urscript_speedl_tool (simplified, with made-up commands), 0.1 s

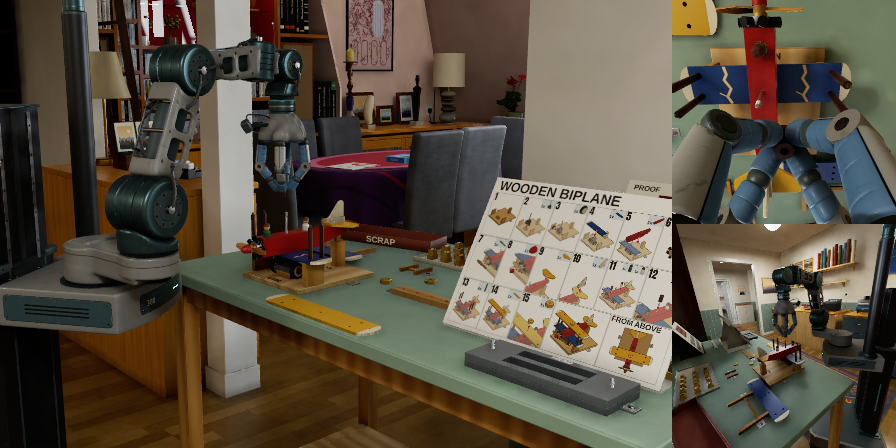R -117 253 1712, 0 100 0, 6 0 100, 11, tips 0 -15 157, 15 0 157, 0 15 157, -15 0 157. Base. Camera 470, 0 20 98, 100 0 0

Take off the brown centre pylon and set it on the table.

speedl(in_tool([0.052, 0.173, 0.118, 0.00, 0.00, 0.00]), a=5)
rq_move(255)
set_thumb([0.000, 0.000, 0.000])
set_index([0.000, 0.000, 0.000])
set_middle([0.000, 0.000, 0.000])
set_ring([0.000, 0.000, 0.000])
set_base([0.000, 0.000, 0.00])
